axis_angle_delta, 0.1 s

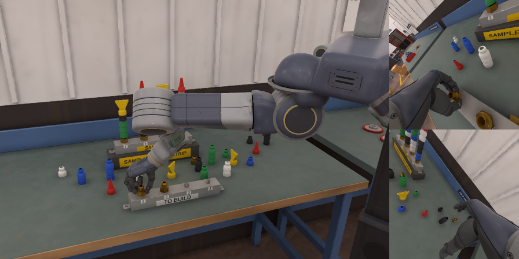R 407 -418 1106, 0 0 -100, 100 0 0, 96, tips 15 -12 123, 24 105 124, 6 106 125, -10 40 66, -21 39 60. L 556 255 910, 1 1 -100, -85 -52 -2, 20, tips 17 -29 124, 24 -62 125, 5 -64 125, -9 -40 58, -21 -39 53. Base. Camera -221 866 1555, 61 -68 -40, -74 -67 2

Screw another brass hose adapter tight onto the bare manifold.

right position: 0.0 0.1 0.0; rotation: -0.93 -0.29 0.23 0.1; thumb: 0.0 0.0 0.0; index: 0.0 0.0 0.0; middle: 0.0 0.0 0.0; ring: 0.0 0.0 0.0; little: 0.0 0.0 0.0
left position: 0.2 0.3 0.1; rotation: 0.00 -0.01 -1.00 25.2; gripper: 0.5; thumb: -0.1 -2.1 -0.7; index: -0.2 0.7 -0.3; middle: 0.1 0.8 -0.3; ring: 0.0 -0.1 -0.1; little: 0.0 0.0 -0.1
base: 0.0 0.0 0.0
